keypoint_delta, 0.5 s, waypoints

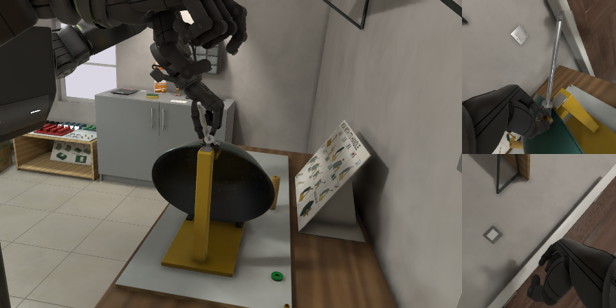R -6 30 354, 63 77 -10, 76 -64 -12, 10, tips 14 23 90, 14 56 92, 5 36 62, -9 34 55, -18 33 50. L -39 221 747, 1 100 0, -96 1 29, 1, tips 13 -29 104, 13 -48 105, 6 -37 58, -8 -34 52, -18 -33 47. Base. Camera 538, 3 33 94, 100 -8 0

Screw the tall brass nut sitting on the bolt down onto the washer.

R500500500t500500500i500500500m500500499r500500500l500500499 L500499500494500496505501503t500502500i500497500m500500501r500500500l500500500 B500500500
